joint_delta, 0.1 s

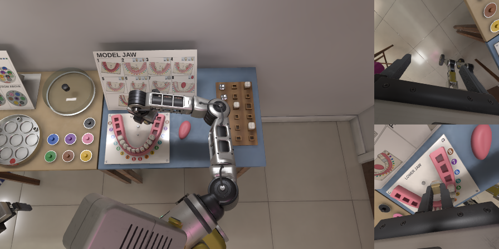R joints 75 39 -69 93 -101 102 -66, 480 -190 119, -1 0 -100, -90 -44 1, 17. L joints -24 125 26 97 121 -84 21, 414 375 259, 0 0 -100, 0 -100 0, 110. Torso joints 418. Base. Camera 60 -99 1207, 26 -19 -95, -61 -79 -1

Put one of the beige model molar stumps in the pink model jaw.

R530387471396488486304483 L500499500499500500499500 B500500500
